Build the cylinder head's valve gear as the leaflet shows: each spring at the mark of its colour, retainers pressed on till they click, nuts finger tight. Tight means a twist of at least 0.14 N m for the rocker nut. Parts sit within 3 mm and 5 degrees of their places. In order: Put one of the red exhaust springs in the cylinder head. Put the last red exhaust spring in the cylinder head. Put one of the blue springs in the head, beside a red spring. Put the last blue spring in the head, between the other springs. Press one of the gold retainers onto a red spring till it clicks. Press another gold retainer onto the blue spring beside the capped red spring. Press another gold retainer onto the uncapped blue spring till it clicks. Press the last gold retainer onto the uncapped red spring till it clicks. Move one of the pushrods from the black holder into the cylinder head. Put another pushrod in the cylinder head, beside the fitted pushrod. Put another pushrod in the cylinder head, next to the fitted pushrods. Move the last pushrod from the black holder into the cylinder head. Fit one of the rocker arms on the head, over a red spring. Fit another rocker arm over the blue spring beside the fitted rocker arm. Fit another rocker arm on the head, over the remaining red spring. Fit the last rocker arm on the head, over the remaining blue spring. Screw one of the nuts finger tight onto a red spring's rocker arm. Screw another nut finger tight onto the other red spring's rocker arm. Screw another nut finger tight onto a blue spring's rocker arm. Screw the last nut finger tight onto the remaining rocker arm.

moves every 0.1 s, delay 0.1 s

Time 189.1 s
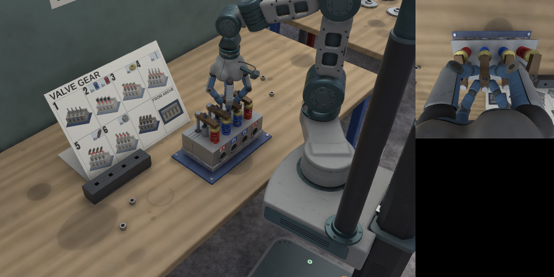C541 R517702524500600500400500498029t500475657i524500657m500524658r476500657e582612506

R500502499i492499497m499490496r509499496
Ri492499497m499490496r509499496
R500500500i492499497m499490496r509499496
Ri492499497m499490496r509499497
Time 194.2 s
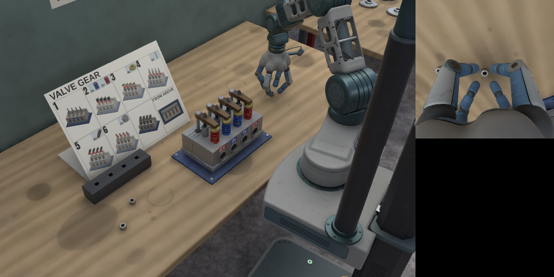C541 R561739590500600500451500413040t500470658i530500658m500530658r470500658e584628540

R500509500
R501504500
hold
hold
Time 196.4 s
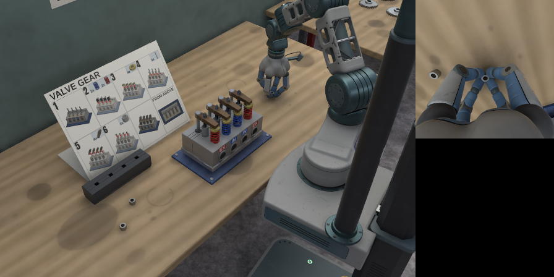C541 R561743590500600500451500413013t500485657i517500657m500517658r485500657e583629541

R498484497500499500500
R493475490500495500500
R488469482500490500500
R484466474500486500500
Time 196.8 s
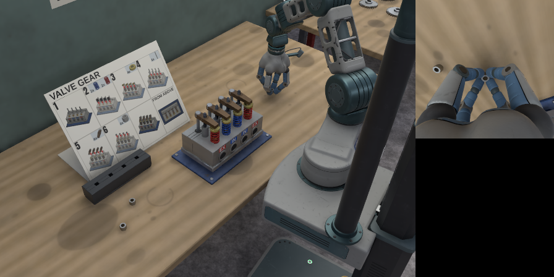C541 R560737588500600500453500412013t500485657i517500657m500517658r485500657e584626537

R481466470500483500500
R479466468499481500500
R478467467499479499500
R478468466499477499500
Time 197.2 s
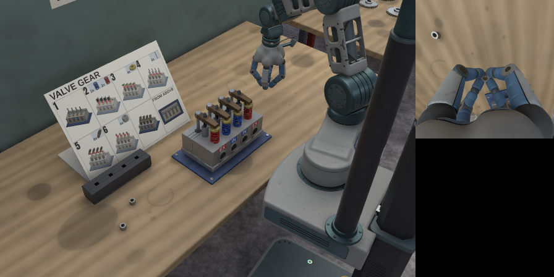C541 R552722576499600501476500403013t500485657i517500657m500517658r485500657e586618524

R478468466499477500500
R478469466499477500500
R477470465499476500500
R476472464499477500500
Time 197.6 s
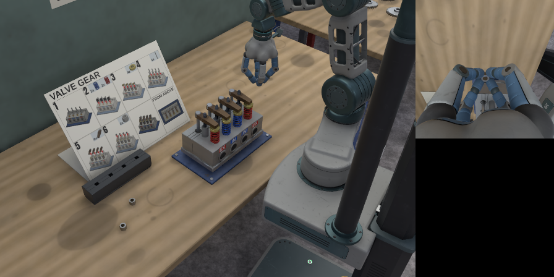C541 R543708561500600501510501401013t500485657i517500657m500517658r485500657e589613513

R476473463499479500500
R477477464499481499500
R478481466499484499500
R480488470499488500500
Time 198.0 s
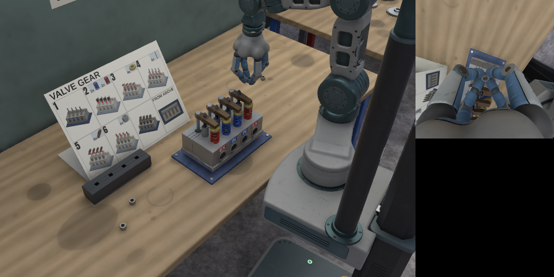C541 R533696545500600501541501409013t500485657i517500657m500517658r485500657e591612506

R484494475499492500500
R489500483499495500500
R493503490500497500500
R497503496
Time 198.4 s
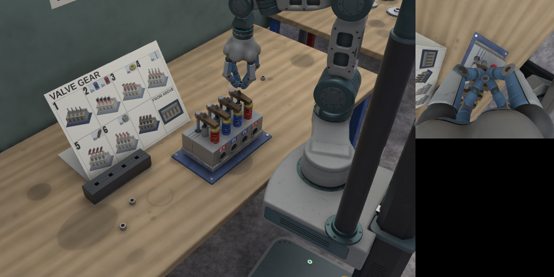C541 R526693534500600500553500415013t500485657i517500657m500517658r485500657e590611505

hold
hold
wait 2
R500501500
R500503500
